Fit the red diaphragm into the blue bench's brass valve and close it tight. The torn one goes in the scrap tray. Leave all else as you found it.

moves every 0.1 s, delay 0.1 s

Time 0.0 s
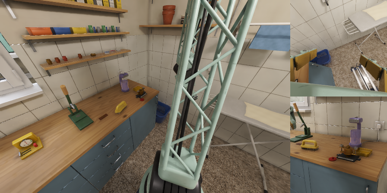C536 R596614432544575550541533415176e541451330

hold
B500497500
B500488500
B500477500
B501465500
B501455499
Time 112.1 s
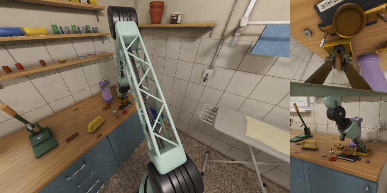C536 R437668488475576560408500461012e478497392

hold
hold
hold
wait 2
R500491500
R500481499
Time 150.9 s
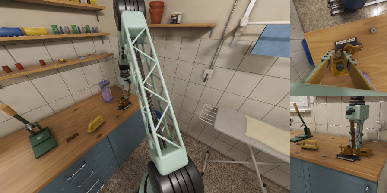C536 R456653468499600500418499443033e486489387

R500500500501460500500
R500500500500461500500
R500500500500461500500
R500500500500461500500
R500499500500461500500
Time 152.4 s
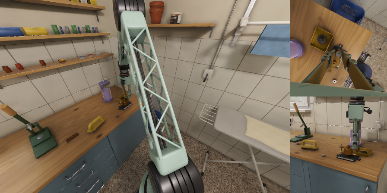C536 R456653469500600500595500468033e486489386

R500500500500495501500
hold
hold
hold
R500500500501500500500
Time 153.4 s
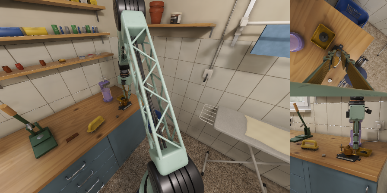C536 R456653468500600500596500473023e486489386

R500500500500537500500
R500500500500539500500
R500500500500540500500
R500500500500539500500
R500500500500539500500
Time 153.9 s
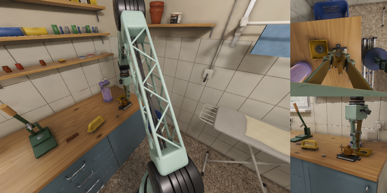C536 R456653468500600500555500417023e486489386

R500500500500539500500
R500500500500540500500
R500500500500540500500
R500500500499539500500
R500500500500539500500
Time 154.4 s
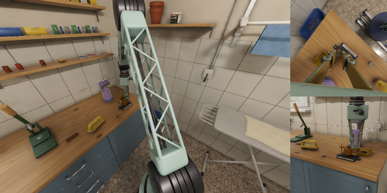C536 R456653468500600500483500401023e486489386

R500500500500539500500
R500500500499540500500
R500500500500540500500
R500500500500539500500
R500500500500539501500
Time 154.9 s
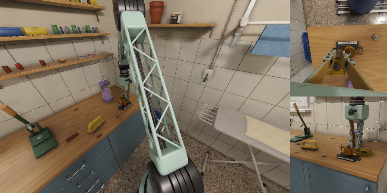C536 R456653469500600500420500440023e486489386

R500500500500539500500
R500500500500540500500
R500500500500540501500
R500500500500539500500
R500500500500539500500
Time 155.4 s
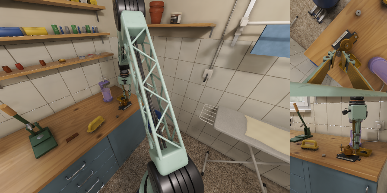C536 R456653469500600500401500510023e486489386

R500500500500540501500
R500500500500540501500
R499500500500539501500
R499500500500539500500
R499500500500540500500
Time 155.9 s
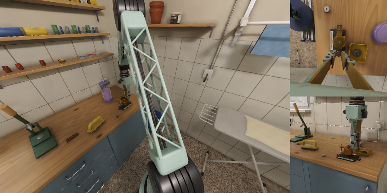C536 R456653469500600500434500575023e486489386

R500500500500540501500
R500500500500539501500
R499500500500539501500
R499500500500539500500
R499500500500539500500
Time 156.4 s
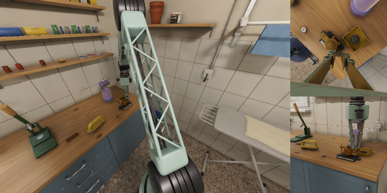C536 R456653468500600500504500600023e486489386

R499500500500540500500
R499500500500540500500
R499500500500537500500
R499500500500533500500
R499500500500525500510
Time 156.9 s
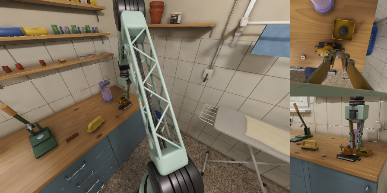C536 R456653468500600500570500571023e486489386

R499500500500512500500
hold
hold
hold
hold
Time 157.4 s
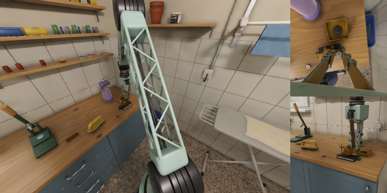C536 R456653468500600500585500553033e486489386

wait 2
R501500500500488500500
R500500500500475500500
R500500500500466500500
R500500500500462500500
R500500500500461500500
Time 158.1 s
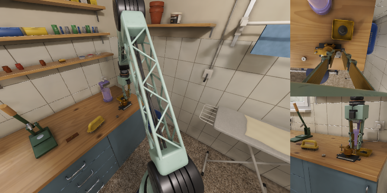C536 R456653468500600500569500573033e486489386

R500500501500461500500
R500500500500460500500
R500500500500460500500
R500500500500461500500
R500500500500461500500
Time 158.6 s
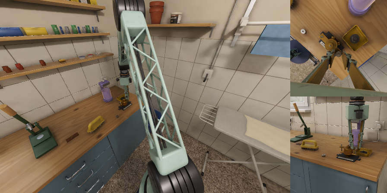C536 R456653468500600500493500600033e486489386

R500500500500461500500
R500500500500461500500
R500500500500461500500
R500500500500461500500
R500500500500461500500
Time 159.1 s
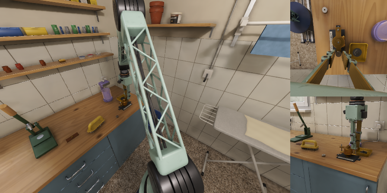C536 R456653468500600500427500568033e486489386

R500501500500461500500
R500500500500460500500
R500500500500460500500
R500500500500461500500
R500500500500461500500
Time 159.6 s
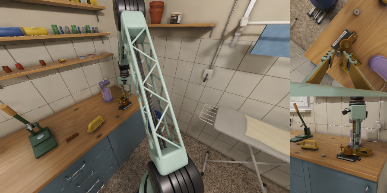C536 R456653469500600500400500500033e486489386

R500500500500461500500
R500500500500461500500
R500500500500461500500
R500500500500461500500
R500500500500461500500
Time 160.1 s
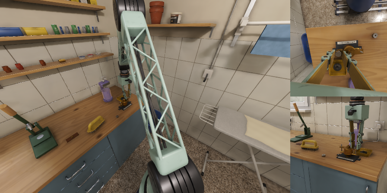C536 R456653468500600500427500431033e486489386

R500500500500461500500
R500500500500460500500
R500500500500461500500
R500500500500461500500
R500500500500461500500
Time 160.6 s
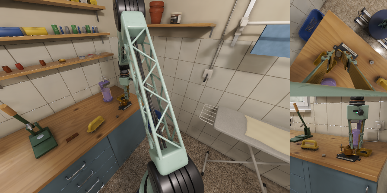C536 R456653468500600500493500400033e486489387

R500500500500461500500
R500500500500460500500
R500500500500460500500
R500500500500461501500
R500500500500461501500
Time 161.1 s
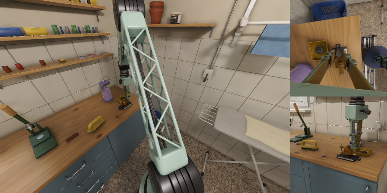C536 R456653468500600500564500423033e486489387

R501499500501464500500
R500500500501469500500
R500500500500478500467
R500501500500488500500
R500500500500495500500
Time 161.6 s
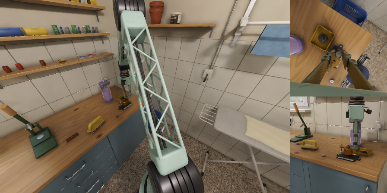C536 R456653468500600500597500474033e486489386

hold
hold
hold
hold
R500500501500512500500
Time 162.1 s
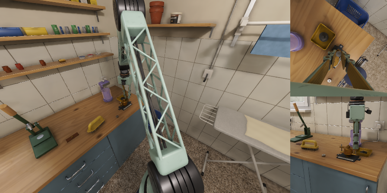C536 R456653468500600500598500478023e486489386

R500500501500525500500
R500500501500534500500
R500500500500538500500
R500500500500540500500
R500500500500539500500
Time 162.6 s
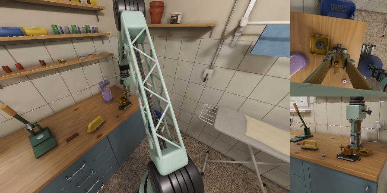C536 R456653468500600500572500431023e486489386

R500500500500539500500
R500500500500539500500
R500500500500540500500
R500500500499540500500
R500500500500539500500
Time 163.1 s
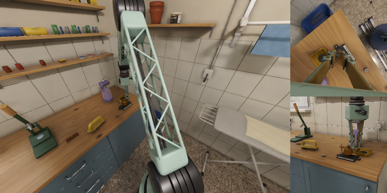C536 R456653468500600500505500400023e486489386

R500500500500539500500
R500500500500539500500
R500500500500540500500
R500500500500540500500
R500500500500539500500
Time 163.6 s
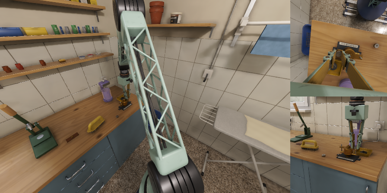C536 R456653469500600500436500424023e486489386

R500500500500539500500
R500500500500539501500
R500500500500539501500
R500500500500539500500
R500500500499539500500
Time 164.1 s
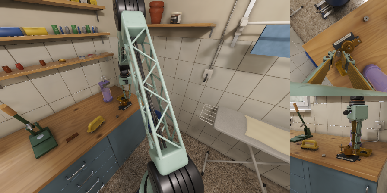C536 R456653469500600500401500488023e486489386

R500500500499540500500
R500500500500541500500
R500500500500541500500
R499500500500540500500
R499500500500539500500
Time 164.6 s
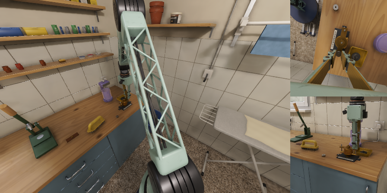C536 R456653469500600500416500554023e486489387

R499500500500539500500
R500500500500539500500
R499500500500540500500
R499500500500539500500
R499500500500539500500
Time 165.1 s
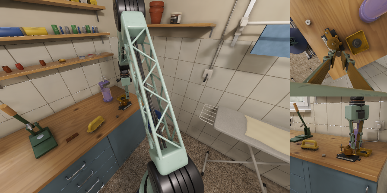C536 R456653469500600500483500599023e486489387

R499500500500539500500
R499500500500539500500
R499500500500539500500
R499500500500540500500
R499500500500537500500
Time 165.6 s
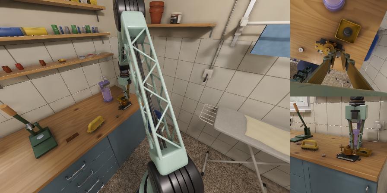C536 R456653468500600500554500584023e486489387

R499500500500533500500
R499500500500523500510
R499500500500510500500
hold
R500500500500500500500
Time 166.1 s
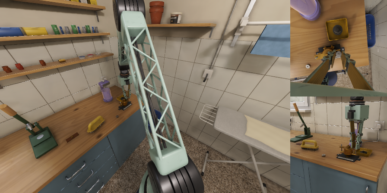C536 R456653468500600500584500554025e486489387

hold
hold
hold
hold
R500500500500487500500
R500500500500474500500
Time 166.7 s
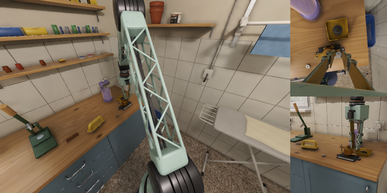C536 R456653468500600500583500556033e486489387

R500500500500467500500
R500500500500463500500
R500500500500461500500
R500500500500460500500
R500500500500460501500
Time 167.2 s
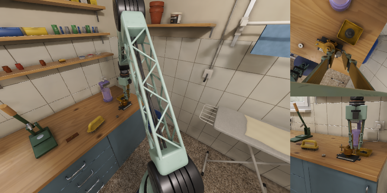C536 R456653468500600500530500595033e486489387

R500500500500461501500
R500500500500461500500
R500500500500461500500
R500500500500461500500
R500500501500460500500
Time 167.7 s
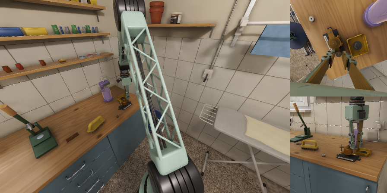C536 R456653468499600500457500590033e486489387

R499500500500461500500
R500500500500461500500
R500499500500461500500
R500500500500461500500
R500500500501461500500
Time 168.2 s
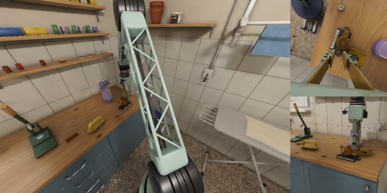C536 R456653469500600500407500536033e486489387

R500500500501461500500
R500500500500460500500
R500501500500461500500
R500500500500461500500
R500499500500461500500
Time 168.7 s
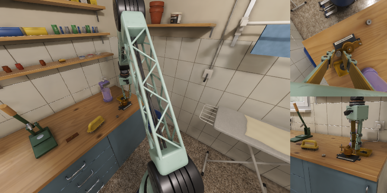C536 R456653468500600500407500463033e486489387

R500500500500461500500
R501501500500460500500
R500500500500460500500
R500500500500461500500
R500500500500461500500
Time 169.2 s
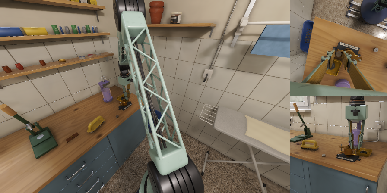C536 R456653468500600500458500409033e486489387

R500500500500461500500
R500500500500461500500
R500500500500461500500
R500500500500461500500
R500500500500461500500
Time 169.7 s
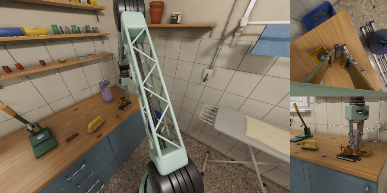C536 R456653468500600500531500405033e486489387

R500500500500460500500
R500500500500461501500
R500500500500461501500
R500499500501463500500
R500500500501469500500
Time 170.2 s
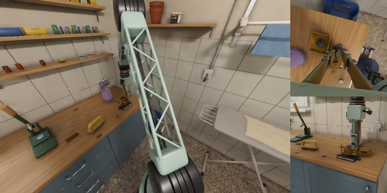C536 R456653468500600500584500445033e486489387

R500500500500478500467
R500500500500488500500
R500500500500495500500
hold
hold
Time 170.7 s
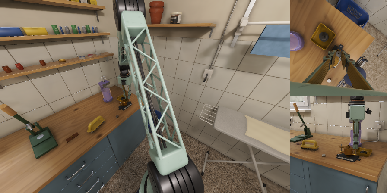C536 R456653468500600500598500479024e486489387

hold
hold
R500500501500512500500
R500500501500525500500
R500500501500534500500
R500500500500538500500
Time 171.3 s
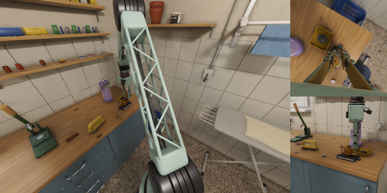C536 R456653468500600500592500462023e486489387

R500500500500540500500
R500500500500540500500
R500500500500539500500
R500500500500539500500
R500500500500540500500
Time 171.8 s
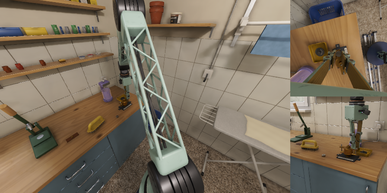C536 R456653468500600500542500409023e486489386

R500500500500540500500
R500500500500540500500
R500500500499540500500
R500500500499540500500
R500500500500540500500
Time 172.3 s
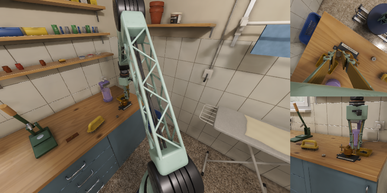C536 R456653469500600500468500405023e486489387

R500500500500541500500
R500500500500540501500
R500500500500540500500
R500500500500540500500
R500500500499541500500
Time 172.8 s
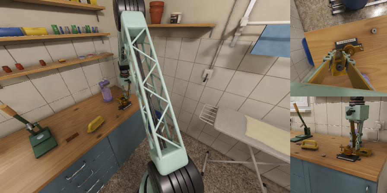C536 R456653469500600500411500454023e486489387

R500500500500541500500
R500500500500541500500
R500500500500541500500
R500500500500541500500
R499500500500541500500
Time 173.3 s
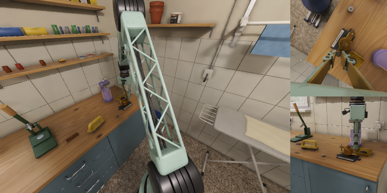C536 R456653469500600500405500530023e486489387

R499500500500541500500
R499500500500541501500
R500500500500541501500
R500500500500540500500
R499500500500539500500
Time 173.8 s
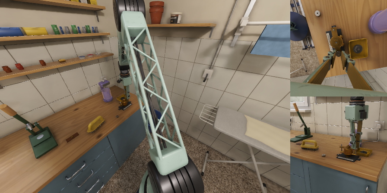C536 R456653469500600500454500589023e486489387

R499500500500540500500
R499500500500541500500
R499500500500541500500
R499500500500541501500
R499500500500541501500
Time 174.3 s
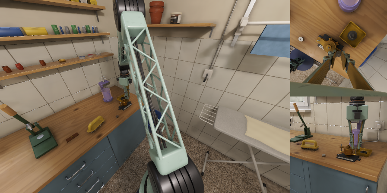C536 R456653468500600500529500596023e486489387

R499500500500539500500
R499500500500534500500
R499500500500524500510
R499500500500512501500
hold
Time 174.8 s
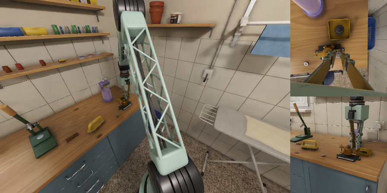C536 R456653468500600500581500558023e486489387

hold
hold
R501500500
hold
hold
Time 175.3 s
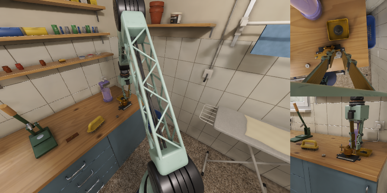C536 R456653468499600500583501556033e486489387

hold
R500492500500495499500
R500484500500490499507
R499480499500483500500
R498482496500476500500
R495487487499470500500
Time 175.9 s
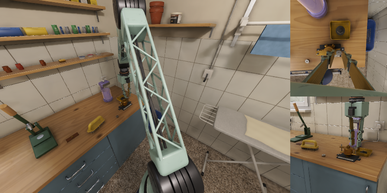C536 R456648468500600500574500568039e487486384

R492492478499466500500
R491498474500464500500
R490499473500464500500
R489499471499463500500
R489500472499463500500
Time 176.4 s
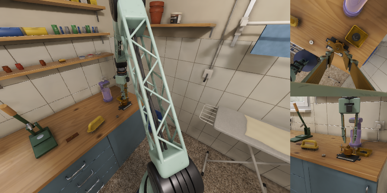C536 R452644457500600501519499598040e485480376

R490500472499463500500
R490502472499463500500
R490504472499463500500
R490504472499463500500
R490505473498463500500
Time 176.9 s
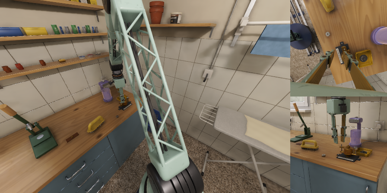C536 R446645442500600501450499587040e482475368

R490507473498463500500
R490508473499463500500
R491510474499463500500
R491513476499463500500
R492517477499462500500
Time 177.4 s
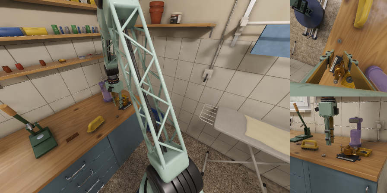C536 R441648429500600501408500540040e478473362

R492519480499463501500
R494522483499464501500
R496525488499465501500
R497525491500468500500
R498519496500479500500
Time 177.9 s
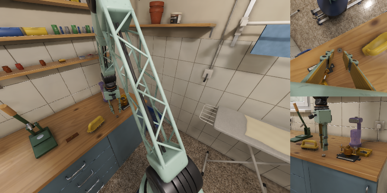C536 R437660418500600500407500464040e471477364

R500513498500489500500
hold
R500502500
R500499500500500501500
R500500500
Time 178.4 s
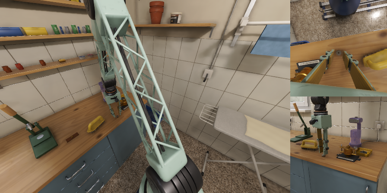C536 R436666416500600500416500445040e468480367

hold
R500501500
R500506500
R500511500
R499512500
